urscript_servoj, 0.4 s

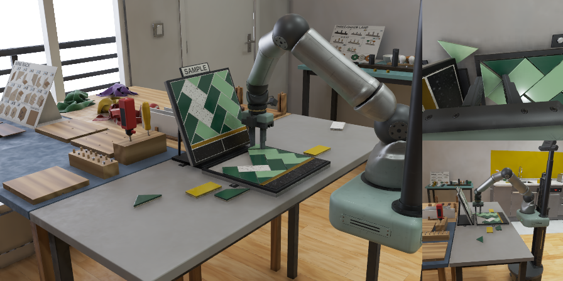R joints -27 46 -48 103 43 52 50, 556 -66 36, 0 0 -100, -100 1 0, 34. Torso joints 522. Base. Camera -406 1235 581, 64 -70 -31, -74 -67 -3
servoj([-0.4787, 0.7986, -0.8418, 1.7891, 0.7457, 0.9072, 0.8812])
rq_move(176)
set_torso([0.522])
set_base([0.000, 0.000, 0.0000])

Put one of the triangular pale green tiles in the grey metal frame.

servoj([-0.4798, 0.7998, -0.8411, 1.7938, 0.7498, 0.9027, 0.8862])
rq_move(104)
